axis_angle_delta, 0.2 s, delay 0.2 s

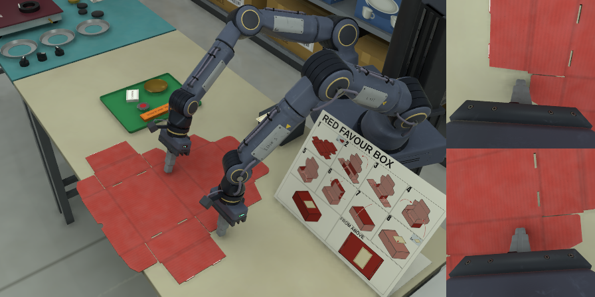R 687 -8 18, 31 21 -93, 33 -94 -10, 0. L 595 271 14, 19 8 -98, 34 -94 -1, 0. Base. Camera 833 1059 1052, -22 -71 -67, -96 28 1

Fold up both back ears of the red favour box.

right position: 0.0 0.1 -0.6; rotation: -0.29 0.96 0.03 0.3
left position: 0.4 -1.2 0.4; rotation: -0.85 0.25 -0.46 0.3
base: 0.0 0.0 0.0
